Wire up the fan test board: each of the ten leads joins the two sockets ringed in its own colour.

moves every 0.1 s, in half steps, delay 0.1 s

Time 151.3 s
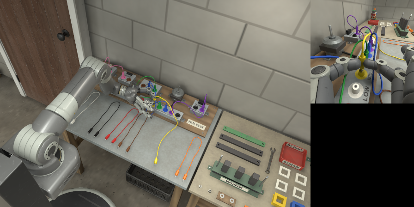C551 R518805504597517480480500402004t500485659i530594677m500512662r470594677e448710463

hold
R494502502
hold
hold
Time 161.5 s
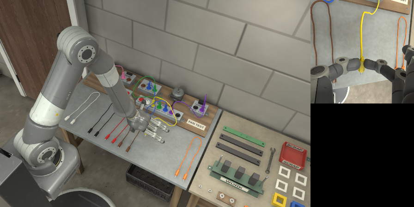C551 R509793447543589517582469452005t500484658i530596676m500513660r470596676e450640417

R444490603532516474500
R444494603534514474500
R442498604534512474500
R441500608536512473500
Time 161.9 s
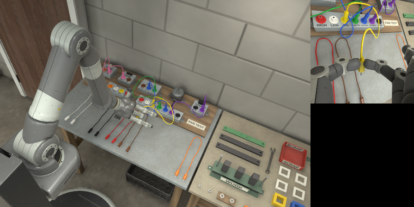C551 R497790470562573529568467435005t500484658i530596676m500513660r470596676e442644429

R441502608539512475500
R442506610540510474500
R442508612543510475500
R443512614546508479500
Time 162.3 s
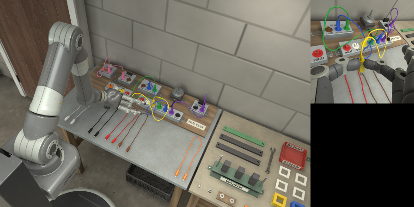C551 R484790494577550540556476421005t500484658i530596676m500513660r470596676e431659448

R446516611545508481500
R454526602537506483500e445608557
R461534592529502486500
R477538567516500491500
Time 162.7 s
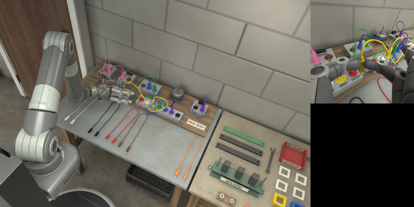C551 R473793518586524546548495412005t500484658i530596676m500512660r470596676e417680463

R491536540
R500522516
R504508505
hold
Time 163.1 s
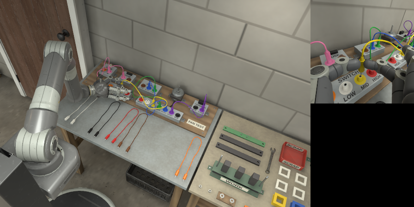C551 R470800529587517547547499412005t500484658i530596676m500512660r470596676e413694467

hold
R502506501
R503510503
R501510502
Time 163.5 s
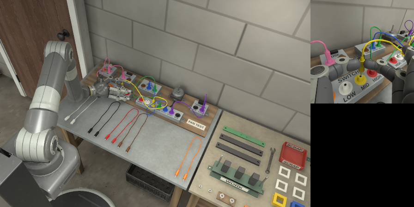C551 R470801529586518547548499412005t500484658i530596676m500512660r470596676e413694467

R500508500
R500508500
R499506498
R493504496
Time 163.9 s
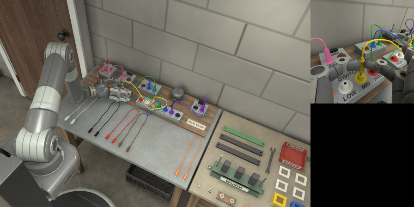C551 R470803529586518547548499412005t500484658i530596676m500512660r470596676e413696468

R488504493
R490504493
hold
hold
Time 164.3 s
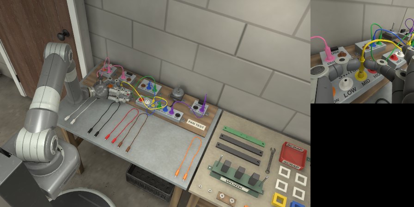C551 R469803528586517547548500412005t500484658i530596676m500513660r470596676e412696468

R498502499
Rt500511494m500482489
Rt500517489i500501499m500473481r500502499
R495504497t500519488m500470478r500501500
R495506497t500520487i500499500m500469477r500499500
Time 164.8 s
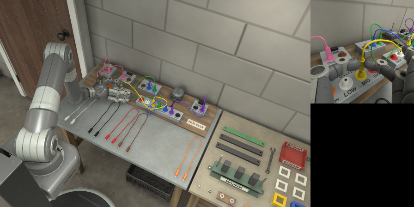C551 R469803528587517547548500412005t500484658i530596676m500513661r470596676e412696468

R495510497
R495512497m500469476
R495512497
R495512497
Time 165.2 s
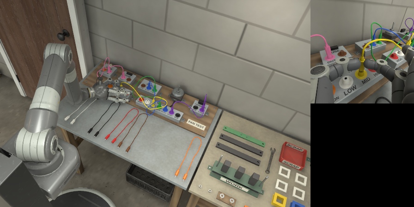C551 R469804528587517547548499412004t500485659i530595676m500513661r470595676e412697468

R495516497
R495518497
R495520497
R495518497
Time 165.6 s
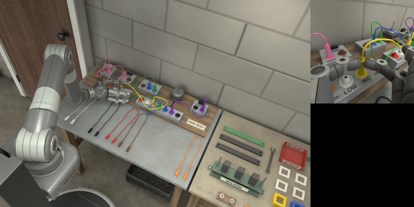C551 R468805528587517547548500412004t500485659i530595676m500513661r470595676e411699469

R495520497
R495520497499500502500
R495518495
R495514495
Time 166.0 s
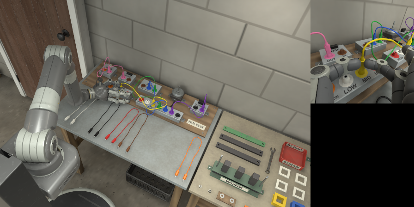C551 R469806529587516547548500412004t500485659i530595676m500513661r470595676e411700469

R495510497
R495508497
hold
hold
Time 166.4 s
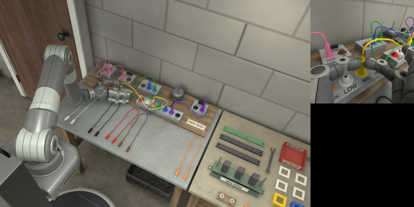C551 R468806528587517547548500412004t500485659i530595676m500513661r470595676e411699469

R498504499t500510494m500483490
R498500499t500500501m500499500
R500500500t500498500m500501500e508498500
R500500500t500497500m500503500
Rt500496499m500504499
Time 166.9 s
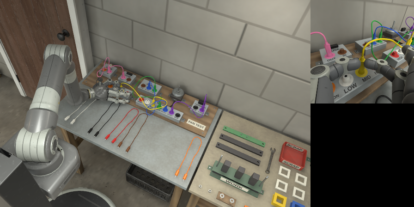C551 R468806528586517547548500412006t500484659i530595676m500514662r470595676e412699469

R500500500t500492499i500508496m500508499r500509496
R493494496i500516491r500519490
R483484490t500495500i500517491r500520489
R465462481t500498500i500516490m500501500r500516489
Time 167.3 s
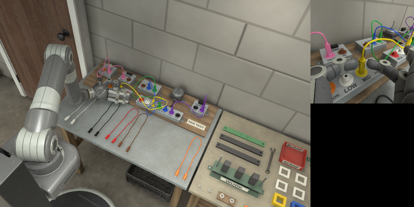C551 R468805528586517547548500412019t500478658i530602673m500520660r470603672e412698468

R448442471499498502500i500514490r500511491
R429436456486494510500i500511491r500505496e487402468
R415444443472488518500r500508493e508382454
R409464434461480525500r500508493
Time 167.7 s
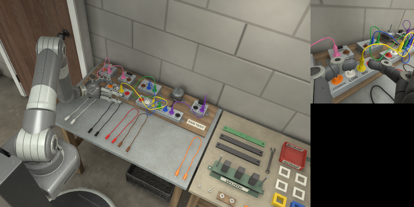C551 R456795522584523549550498414022t500476658i530621661m500521660r470616664e408683464

R406482433454476529500i500502498r500505496
R411494436450476531500r500505496
R420498444453478532500
R430502449457480531500e547436445
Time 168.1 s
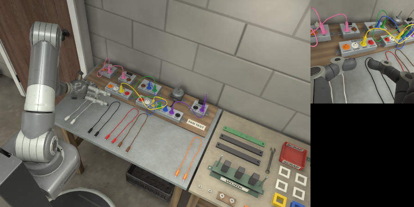C551 R436790508568554549566484426022t500476658i530624657m500521660r470623659e413659451

R435504454458480528500e545452452
R441508459461480525500r500502498e539466462
R444510462463482525500
R444514462463482525500
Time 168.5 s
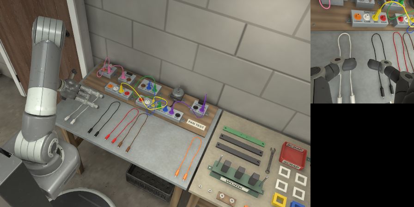C551 R421791497548579537580479443022t500476658i530625657m500521660r470623659e421649441

R442520464464482527500
R442530462464482527500r500503497
R439544461462482527500
R442568464462482527500e565570546
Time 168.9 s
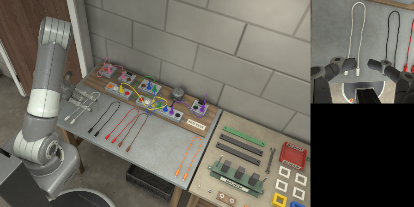C551 R408796488528594519590481460022t500476658i530625657m500521660r470623659e428648439

R451586468463482525500e567596560
R469584480476488517500
R485568490
R495538495499500502500
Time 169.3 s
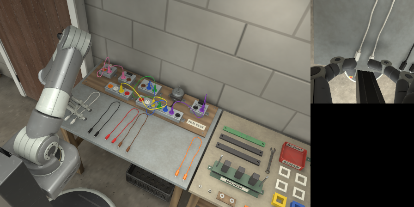C551 R397813481511599498596488475022t500476658i530625657m500521660r470622659e439665450

R498512499501500502500
R502500499
hold
hold
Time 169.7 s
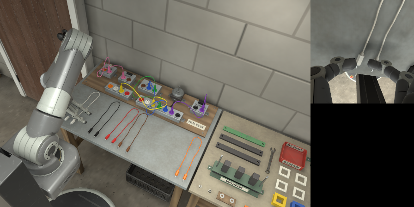C551 R396818481510599497596490476022t500476658i530625657m500521660r470622659e439669453

hold
R500514500500496500500
R500526500500492500500
R501524502
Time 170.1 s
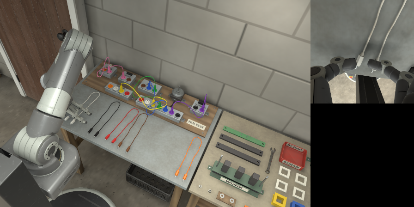C551 R396820481510599498597490478022t500476658i530625657m500521660r470622659e439669453

R498516501
R500510500
R500506500
hold
